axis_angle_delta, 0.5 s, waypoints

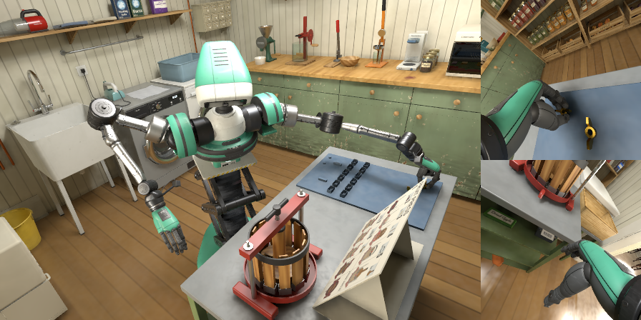R 367 -345 33, 0 -1 -100, 97 26 0, 96, tips 15 -12 123, 21 105 125, 4 106 125, -12 107 122, -28 104 102. L 578 674 29, 0 0 -100, -56 -83 0, 10, tips 15 -31 125, 24 -54 126, 6 -59 126, -10 -40 66, -22 -39 60. Base. Camera 1212 -365 808, -81 30 -50, 40 91 -10

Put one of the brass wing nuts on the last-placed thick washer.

right position: 0.0 0.0 0.0; thumb: 0.0 0.0 0.0; index: 0.0 0.1 0.0; middle: 0.0 0.0 0.0; ring: 0.0 0.0 0.0; little: 0.0 0.0 0.0
left position: 0.1 -0.4 2.0; gripper: 0.0; thumb: 0.1 -1.8 -0.6; index: -0.2 0.8 -0.3; middle: -0.1 0.9 -0.4; ring: 0.0 0.0 -0.6; little: 0.1 -0.1 -0.5
base: 0.0 0.0 0.0
